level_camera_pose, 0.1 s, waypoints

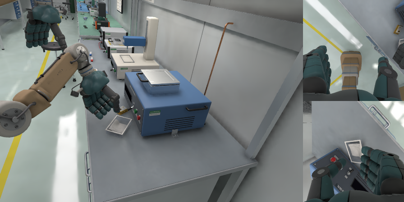R -134 476 686, 50 86 -7, -74 47 47, 46, tips 0 -37 180, 43 35 183, 14 35 183, -14 35 183, -43 35 183. L -457 285 890, 0 100 0, 90 0 -43, 156, tips 0 97 180, 43 -93 183, 14 -93 183, -14 -93 183, -43 -93 183. Camera 1388, 6 52 85, 99 -11 0
R467619421550586493426547547046t500500500i500500500m500500500r500500500l500500500 L386571472500600500590500457156t500500500i500500500m500500500r500500500l500500500

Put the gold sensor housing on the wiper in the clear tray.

R466620425556583502447534578047 L386571473500600500590500457156
